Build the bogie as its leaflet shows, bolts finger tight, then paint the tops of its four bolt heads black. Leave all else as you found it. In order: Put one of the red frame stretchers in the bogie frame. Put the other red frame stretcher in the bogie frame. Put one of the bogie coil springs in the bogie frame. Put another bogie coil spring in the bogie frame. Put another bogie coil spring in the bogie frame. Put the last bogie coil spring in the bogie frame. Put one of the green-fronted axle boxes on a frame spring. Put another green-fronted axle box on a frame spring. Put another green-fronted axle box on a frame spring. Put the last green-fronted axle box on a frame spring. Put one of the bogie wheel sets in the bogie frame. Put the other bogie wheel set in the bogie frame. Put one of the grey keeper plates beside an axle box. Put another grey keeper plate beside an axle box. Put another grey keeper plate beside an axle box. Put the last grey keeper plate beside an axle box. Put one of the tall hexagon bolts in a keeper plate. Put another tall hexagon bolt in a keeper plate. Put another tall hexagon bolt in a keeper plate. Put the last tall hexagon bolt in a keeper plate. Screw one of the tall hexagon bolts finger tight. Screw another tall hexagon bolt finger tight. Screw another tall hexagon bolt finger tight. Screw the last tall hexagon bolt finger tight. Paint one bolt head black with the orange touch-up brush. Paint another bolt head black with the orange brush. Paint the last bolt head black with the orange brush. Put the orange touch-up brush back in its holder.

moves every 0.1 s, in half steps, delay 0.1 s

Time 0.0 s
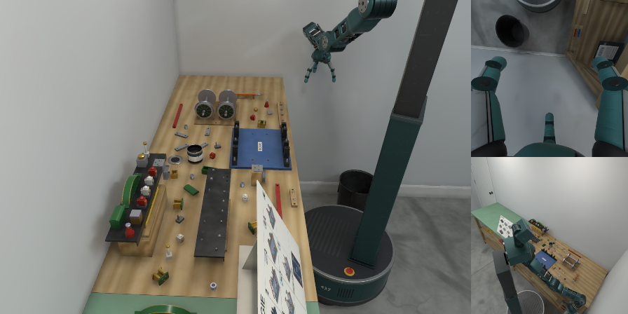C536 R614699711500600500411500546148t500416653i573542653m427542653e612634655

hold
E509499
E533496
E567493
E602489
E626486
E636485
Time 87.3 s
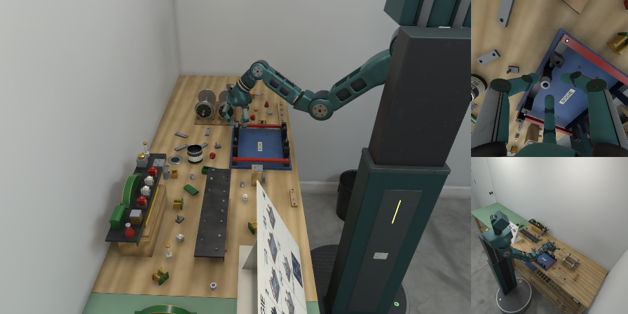C536 R506692577499600500600501495043t500471653i526515653m474515653e581659551

hold
Rt500506500i495497500m504497500
hold
Rt500506500m504497500
Rt500501500i495497500m505497500
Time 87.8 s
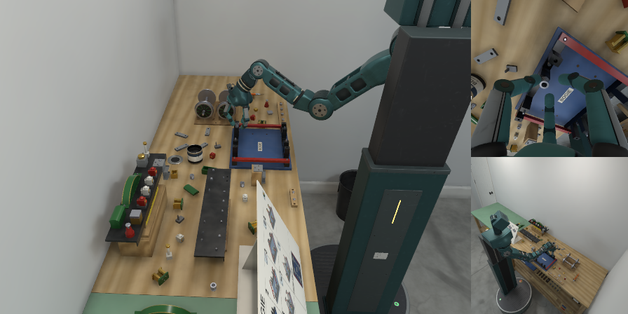C536 R507692577500600500600500495034t500475653i522513653m478513653e581659552

Ri495497500
Ri495497500m505497500
Ri495497500m505497500
Ri495497500m505497500
Ri495497500m505497500
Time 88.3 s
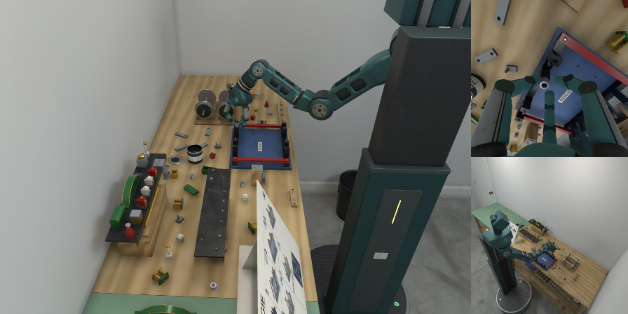C536 R507692577500600500600500495024t500475653i515509653m484509653e581658552

Ri495497500m505497500
Ri495497500m505497500
Ri495497500m505497500
Ri495497499m505497499
Ri495497499m505497499
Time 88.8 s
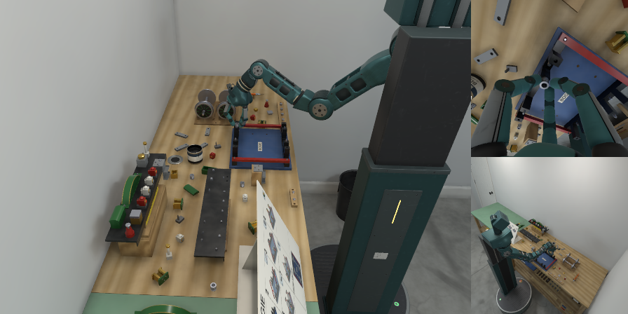C536 R507692577500600500600500495013t500475653i508505653m491505653e581658552

Rt500504499i497498498m503498498
Rt500505498i496498497m504498497
Rt500506498i495497497m505497497
hold
hold
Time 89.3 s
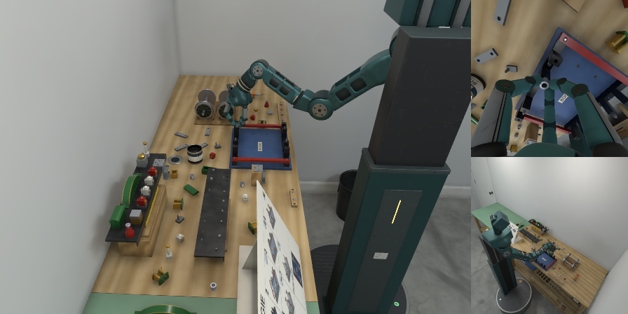C536 R507692577500600500600500495009t500477653i506504652m493504652e581659552

hold
R500494500
R500488500
R500484500
R502486504
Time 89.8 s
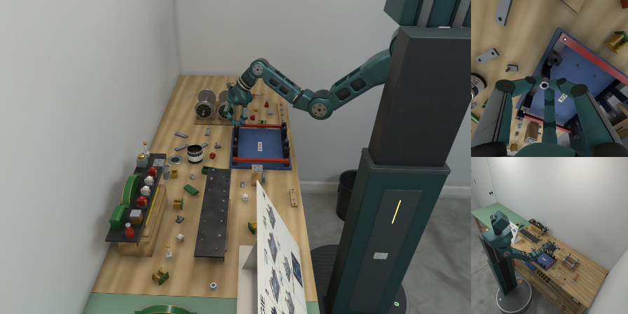C536 R507690577500600500600500495009t500477653i506504652m493504652e580658552

R501492520
R500496536
R499498532
hold
hold
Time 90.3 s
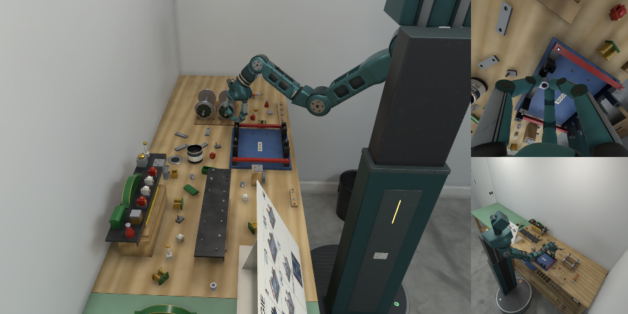C536 R507689583500600500600500495009t500477653i506504652m493504652e580656555

R501500497
hold
hold
R503506501499504498500
R504512500498508496500
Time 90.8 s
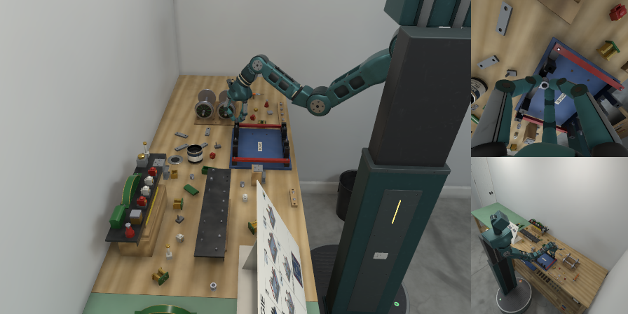C536 R507690582500600500600500494009t500477653i506504652m493504653e580656555

R504524498
R501532497
R500538500
R498536501
R498528501
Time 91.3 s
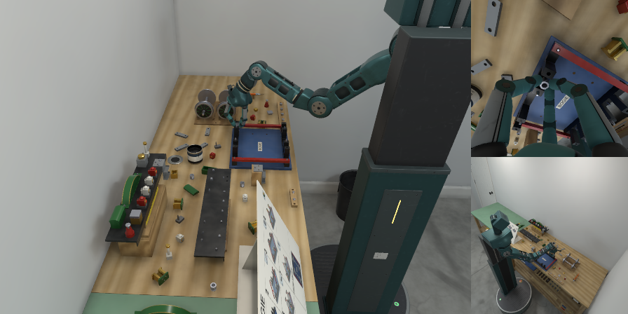C536 R507696582501600499600498491009t500477653i506504652m493504653e581658554

R496516500
R496510500
R497508499
R499510498
R499512498
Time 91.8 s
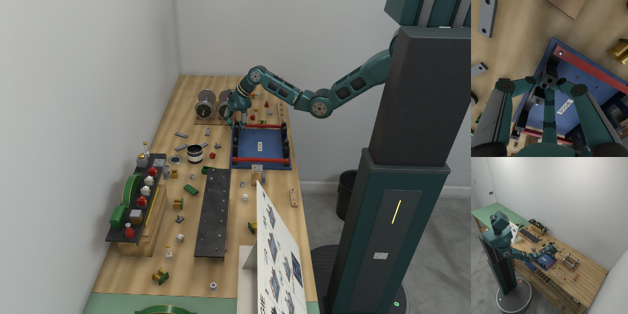C536 R507700582501600499600499491009t500477653i506504652m493504652e581658554

R498512501
R498512501
hold
hold
Rt500504499
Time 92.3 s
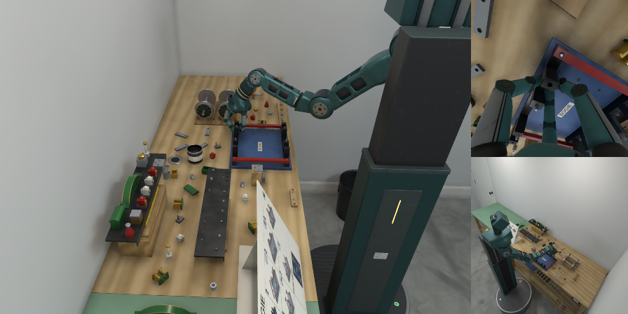C536 R507703582501600499600499491009t500477653i506504652m493504652e582658553

hold
Rt500503499i497498498m503498498
Rt500501499i499499499m501499499
Rt500499500i501500500m499500500
Rt500499500i501501500m499501500
Rt500498500i502501500m498501500
Rt500498500i503502500m497502500
Rt500495499i507504500m493504500
Rt500491500i518510500m482510500
Rt500494500i520512500m480511500
